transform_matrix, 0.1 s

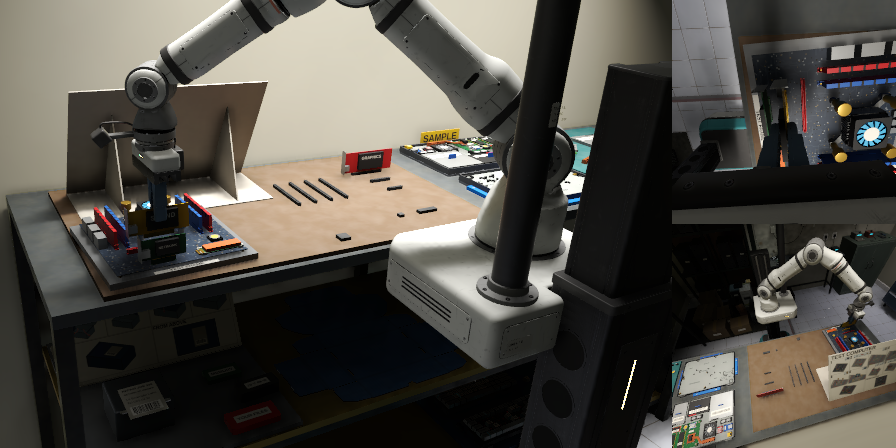R 395 528 967, 1 -1 -100, 100 5 1, 8. Base. Camera -696 832 1430, 78 -48 -39, -50 -86 6
matrix: -0.055 0.998 0.006 0.395 0.998 0.055 -0.008 0.528 -0.008 0.006 -1.000 0.967; gripper: 0.008
base: 0.000 0.000 0.000

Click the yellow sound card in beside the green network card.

matrix: -0.055 0.998 0.006 0.394 0.998 0.055 -0.005 0.532 -0.005 0.006 -1.000 0.952; gripper: 0.000
